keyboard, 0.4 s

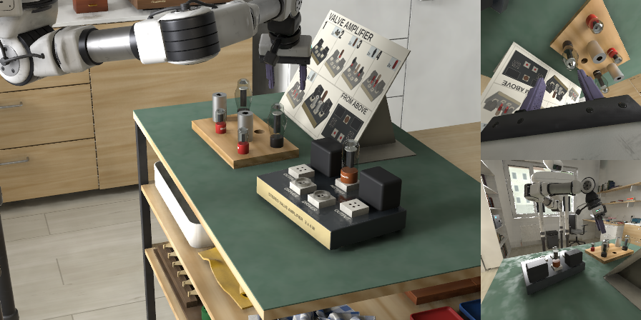R 104 578 1733, 7 93 36, -98 1 18, 60. Base. Camera 773, 0 41 91, 100 0 0

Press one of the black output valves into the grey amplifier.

> a47 f8 w96 i7 q10 l1
